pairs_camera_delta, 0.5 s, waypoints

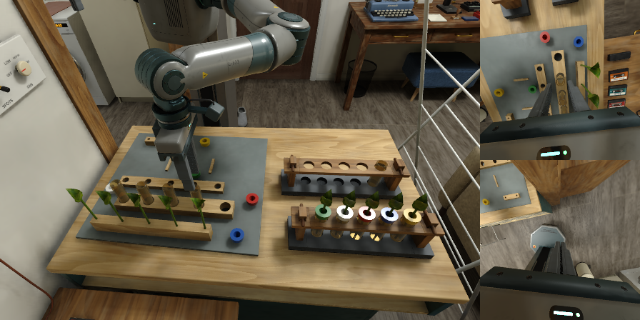R -520 -493 844, 5 70 71, -90 -28 33, 2. L -114 41 620, 5 70 71, -9 71 -70, 41. Base. Camera 1485, -5 -70 -71

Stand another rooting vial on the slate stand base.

R: position x=-1 y=+0 z=+0 grip=+4 | L: position x=+1 y=+31 z=+29 rotation rx=+0.1 ry=+0.0 rz=+0.1 | base forward=+0 left=+0 turn_left=+0.0
